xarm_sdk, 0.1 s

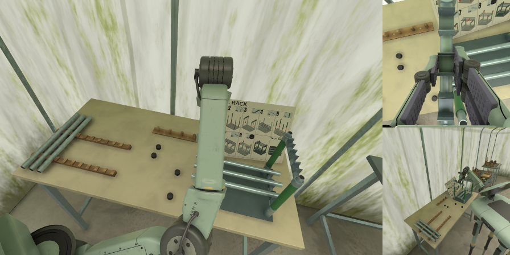R 780 -30 374, 44 19 -88, 31 -95 -5, 21. Base. Camera 348 -272 781, 57 43 -70, 67 -74 9
arm.set_servo_cartesian([780.0, -29.6, 373.9, -177.0, -28.3, 16.9])
arm.set_gripper_position(146)
base.move(0.0, 0.0, 0.0)

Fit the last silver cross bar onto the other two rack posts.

arm.set_servo_cartesian([774.8, -18.1, 362.9, -178.9, -26.9, 24.3])
arm.set_gripper_position(0)
base.move(0.1, 0.1, 0.0)
